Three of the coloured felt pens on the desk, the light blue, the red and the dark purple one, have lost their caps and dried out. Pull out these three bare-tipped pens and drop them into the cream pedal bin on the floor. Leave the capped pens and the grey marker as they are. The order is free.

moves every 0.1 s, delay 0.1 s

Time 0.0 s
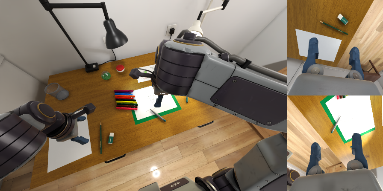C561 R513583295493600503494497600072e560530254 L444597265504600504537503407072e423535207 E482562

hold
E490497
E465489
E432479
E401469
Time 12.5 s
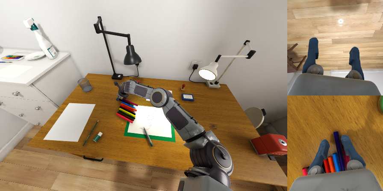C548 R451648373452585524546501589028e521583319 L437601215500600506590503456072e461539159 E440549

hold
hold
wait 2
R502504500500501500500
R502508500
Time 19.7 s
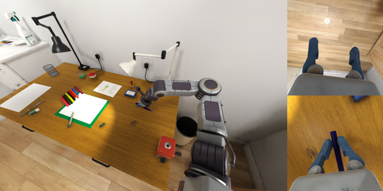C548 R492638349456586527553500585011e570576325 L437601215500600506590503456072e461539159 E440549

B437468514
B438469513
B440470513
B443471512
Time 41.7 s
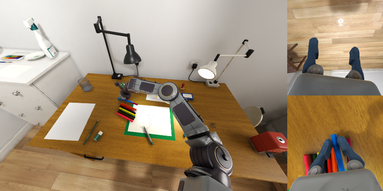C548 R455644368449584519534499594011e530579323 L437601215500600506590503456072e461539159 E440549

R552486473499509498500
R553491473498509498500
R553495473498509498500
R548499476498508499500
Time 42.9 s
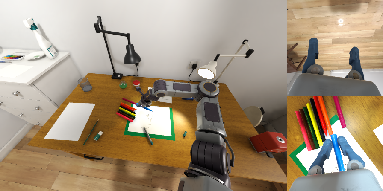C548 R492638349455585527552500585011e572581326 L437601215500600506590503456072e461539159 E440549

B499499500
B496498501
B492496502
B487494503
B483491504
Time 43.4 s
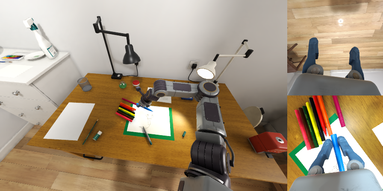C548 R492638349455585527552500585011e571581326 L437600215500600506590503456072e460539159 E440549

B479489505
B475486505
B470484506
B466483507
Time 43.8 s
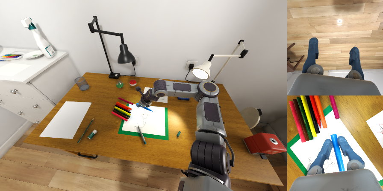C548 R492638349455585527552500585011e570581326 L437600215500600506590503456072e459539159 E440549

B463481509
B460479509
B456477510
B453475510
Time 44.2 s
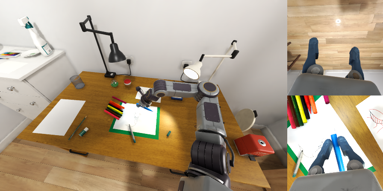C548 R492638349455585527552500585011e570581326 L437600215500600506590503456072e458539159 E440549

B450473511
B447472512
B444470513
B442469513
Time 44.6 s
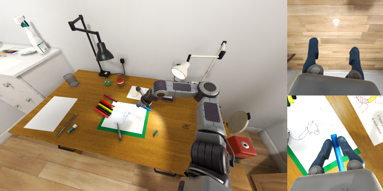C548 R492638349455585527552500585011e569581326 L437601215500600506590503456072e457539159 E440549

B440468513
B438467514
B437466514
B435466515
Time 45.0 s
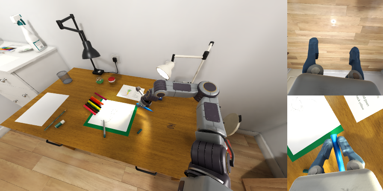C548 R492638349455585527552500585011e568581326 L437600215500600506590503456072e457539160 E440549

B434465515
B433464515
B433464515
B433464515
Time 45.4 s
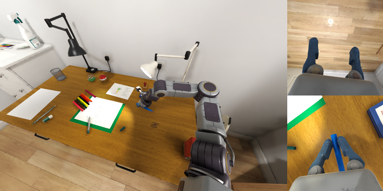C548 R492638349455585527552500585011e572581326 L437600215500600506590503456072e461539159 E440549

B433464515
B433464515
B433465515
B434465515
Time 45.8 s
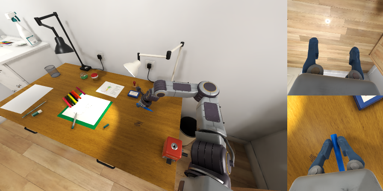C548 R492638349455585527552500585011e572581326 L437601215500600506590503456072e461539159 E440549

B436466514
B438467514
B439468514
B441468513
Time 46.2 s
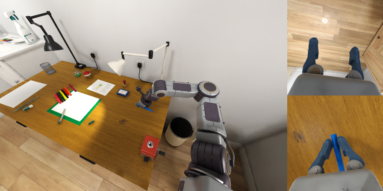C548 R492638349455585527552500585011e569581326 L437601215500600506590503456072e457539160 E440549

B443470512
B446471512
B448473512
B451474511
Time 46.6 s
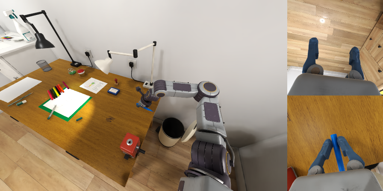C548 R492638349455585527552500585011e569581326 L437601215500600506590503456072e457539159 E440549

B454476510
B458477510
B461479509
B465482508
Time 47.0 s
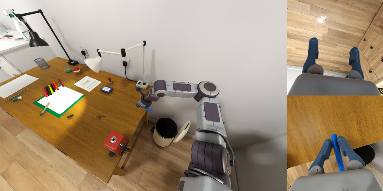C548 R492638349455585527552500585011e570581326 L437601215500600506590503456072e458539159 E440549

B469484507
B472486506
B476488505
B481490504
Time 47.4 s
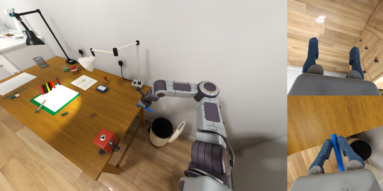C548 R492638349455585527552500585011e572581326 L437601215500600506590503456072e461539159 E440549

B485492503
B489494502
B494497502
hold
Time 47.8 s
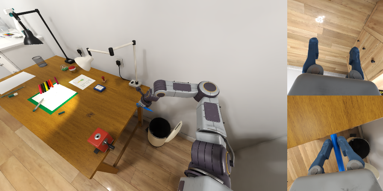C548 R492638349455585527552500585011e571581326 L437601215500600506590503456072e460539159 E440549

hold
hold
hold
hold
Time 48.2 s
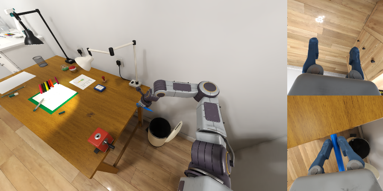C548 R492638349455585527552500585011e572581326 L437601215500600506590503456072e461539159 E440549

hold
R507503496500501500500
R515509493500503500500
R526521492499505499500
R532533494499508499500
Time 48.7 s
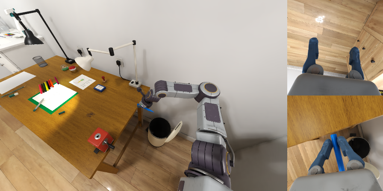C548 R494639348455585528553500585011e574583325 L437601215500600506590503456072e461539159 E440549

R534546499499510499500
R532554505499512499500
R528560511499513498500
R524561516499513498500
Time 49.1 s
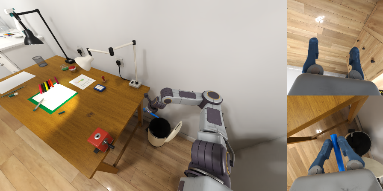C548 R505654347460586531562501578011e582595322 L437601215500600506590503456072e461539159 E440549

R522562519499512499500
R522561521499512499500
R522561522500511499500
R520560522500511499500
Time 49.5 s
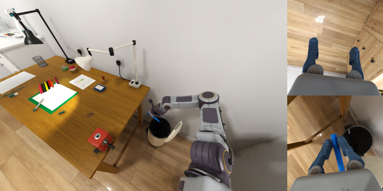C548 R513676353467588535574501567011e580594324 L437601215500600506590503456072e461539159 E440549

R519560521500510500500
R519561519500509500500
R521561518499508500500
R522560517499507500500
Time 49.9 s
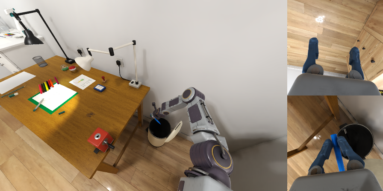C548 R520695361473588539581500558011e561595328 L437601215500600506590503456072e461539159 E440549

R525559515499507500500
R527558512500506499500
R528552507500504500500
R525544503
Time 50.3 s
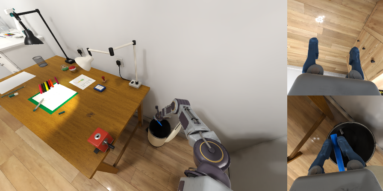C548 R530719368477589540587500549011e551613325 L437601215500600506590503456072e461539159 E440549

R521532500
R515522499
R508512499
R503505499500500500500
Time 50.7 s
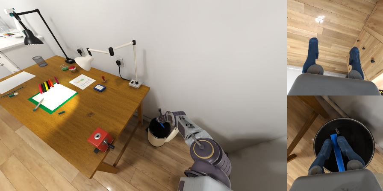C548 R538731369478589540588500548011e552630317 L437601215500600506590503456072e461539159 E440549

hold
hold
hold
R499500500500500500519
hold
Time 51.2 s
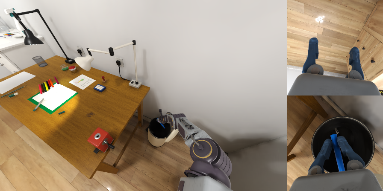C548 R539733369478589541588500548011e553632315 L437601215500600506590503456072e461539159 E440549

hold
hold
hold
hold
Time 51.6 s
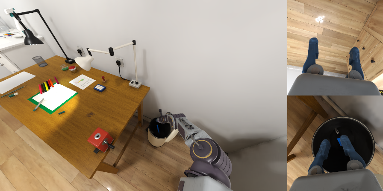C548 R539733369478589541588500548028e552632315 L437601215500600506590503456072e461539159 E440549

R497497500
R492491500e500484511
R484479500500500500507
R476467497
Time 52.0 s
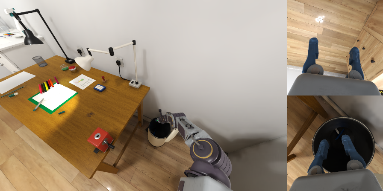C548 R538732369478589541588500548030e552630317 L437601215500600506590503456072e461539159 E440549

R471455494500498500514
R470447490500496500500
R471443486500494500511
R473441483500492501500
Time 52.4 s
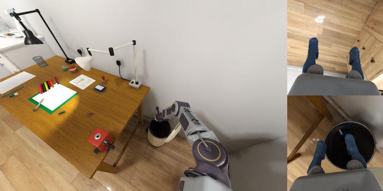C548 R529718367477588541587499549044e554612326 L437601215500600506590503456072e461539159 E440549

R475440481500491501511
R477439480500490501500
R479439478500490501511
R479439478500490501500
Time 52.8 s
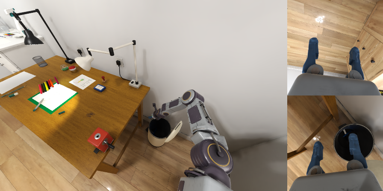C548 R520696361473588539582500558059e566596328 L437601215500600506590503456072e461539159 E440549

R480440478500489501508
R479439479500489501500
R479439481500488501500
R478438482501488500500
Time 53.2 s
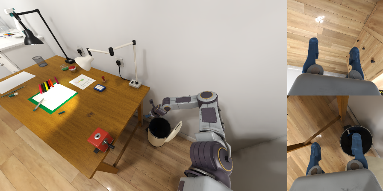C548 R513674353466587536573500568071e581595323 L437601215500600506590503456072e461539159 E440549

R476439485501488500500
R472440489501488500500
R469447494500488500500
R466456501500490500500
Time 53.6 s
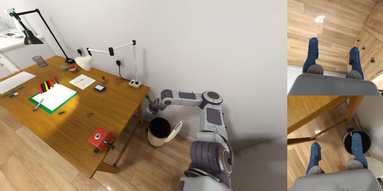C548 R504652347460586532562500578071e581593323 L437601215500600506590503456072e461539159 E440549

R469468505500492500500
R475480508500495500500
R484489506
R492495504500499501500
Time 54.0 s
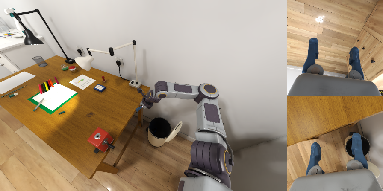C548 R493639348457586527553500585071e572583326 L437601215500600506590503456072e461539159 E440549

hold
hold
hold
B501501500
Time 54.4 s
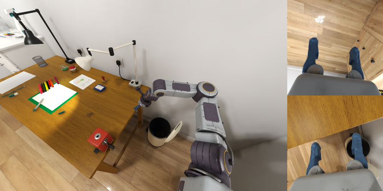C548 R491638349456586527553500585071e571582326 L437601215500600506590503456072e461539159 E440549

B504502499
B508504498
B513506497
B518509496
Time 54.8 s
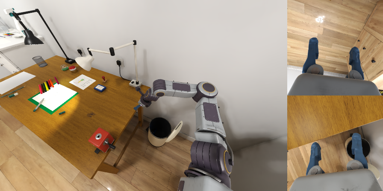C548 R491638349456586527553500585071e571582326 L437601215500600506590503456072e461539159 E440549

B522511496
B526513495
R499500500 B530515494
B533517492
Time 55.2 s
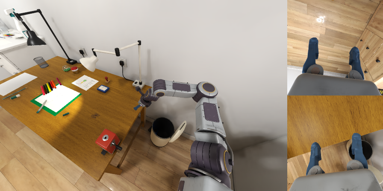C548 R491638349456586527553500585071e572582326 L437601215500600506590503456072e463539159 E440549

B537519492
B541520491
B545522490
B548524490
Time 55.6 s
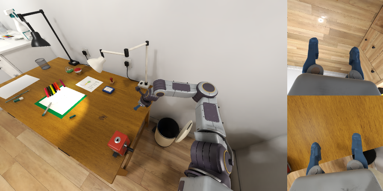C548 R491638349456586527553500585071e573582326 L437601215500600506590503456072e464539159 E440549

B551526489
B554527489
B557528488
B559529487
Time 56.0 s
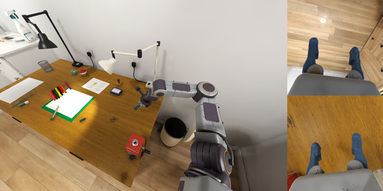C548 R491638349456586527553500585071e571582326 L437601215500600506590503456072e461539159 E440549

B561530487
B563531487
B565532486
B566532485
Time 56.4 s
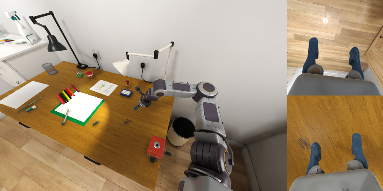C548 R491638349456586527553500585071e574582326 L437601215500600506590503456072e465539159 E440549

B567533485
B568533486
B569534486
B569534485
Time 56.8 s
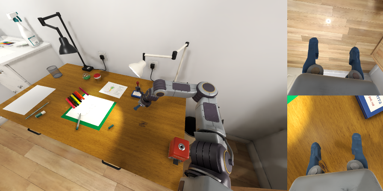C548 R491638349456586527553500585071e574582326 L437601215500600506590503456072e465539159 E440549

B569534485
B568533485
B567533486
B566533486
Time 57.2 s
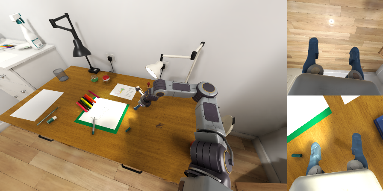C548 R491638349456586527553500585071e574582326 L437601215500600506590503456072e465539158 E440549

B565532486
B564531486
B562530487
B560530487
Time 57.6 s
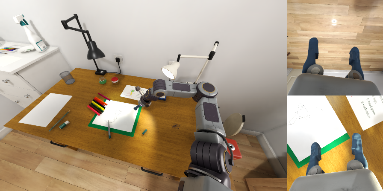C548 R491638349456586527553500585071e571582326 L437601215500600506590503456072e461539159 E440549

B558529488
B555527488
B552526489
B549524489
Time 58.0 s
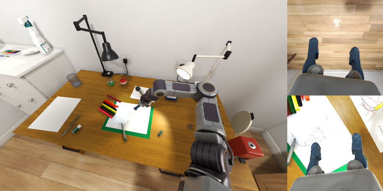C548 R491638349456586527553500585071e574582326 L437600215500600506590503456072e464539159 E440549

B546523490
B542521491
B539519492
B535517493
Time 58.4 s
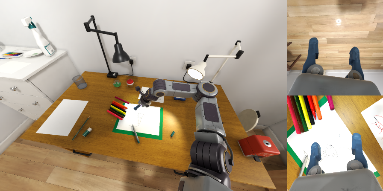C548 R491638349456586527553500585071e573582326 L437600215500600506590503456072e463539159 E440549

B531516493
B527514494
B523512495
B519509496
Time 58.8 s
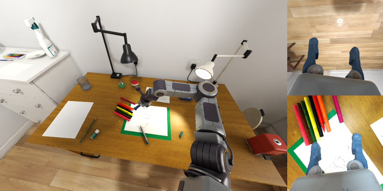C548 R491638349456586527553500585071e572582326 L437600215500600506590503456072e462539159 E440549

B514507497
B510505498
B505503499
hold
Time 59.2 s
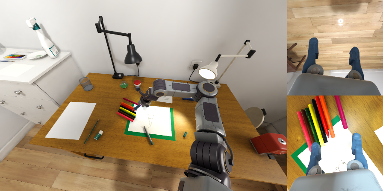C548 R491638349456586527553500585071e571582326 L437600215500600506590503456072e461539159 E440549

hold
R498501493498499501500
R493502486495499503500
R489505477492498506500
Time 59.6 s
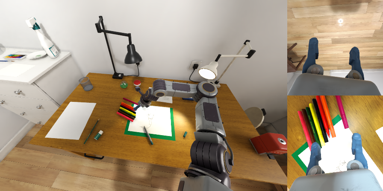C548 R491638348455586526552502585071e571582326 L437601215500600506590503456072e461539159 E440549

R488507472489497508500
R488510470487497509500
R489511472488497509500
R491512478491498507500
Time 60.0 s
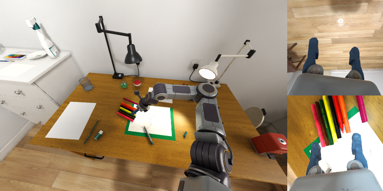C548 R486641338447584513549517586071e572584326 L437601215500600506590503456072e461539159 E440549

R494511484494498505500
R497508491
hold
hold
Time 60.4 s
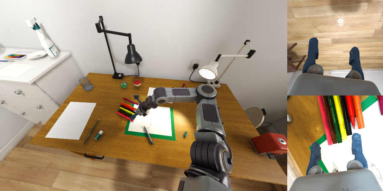C548 R484644333442581507546526585071e573586326 L437601215500600506590503456072e461539159 E440549

hold
R499506501
R497511502
R496514503
R494512504
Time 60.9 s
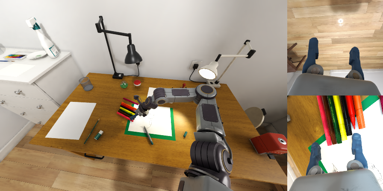C548 R484646333442581506546526585071e572586326 L437601215500600506590503456072e461539159 E440549

R492509505
R489504506500500500500
R487501507
R485499508
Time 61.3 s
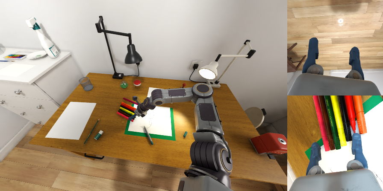C548 R482649335442582506546526585071e568585327 L437601215500600506590503456072e461539159 E440549

R482499509
R479500511
R477500512
R477500512
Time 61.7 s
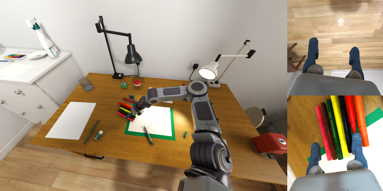C548 R475649338442582506546526585071e561582328 L437601215500600506590503456072e461539159 E440549

R478499511
R482498510500500500496
R487492510
R490485513502500499472
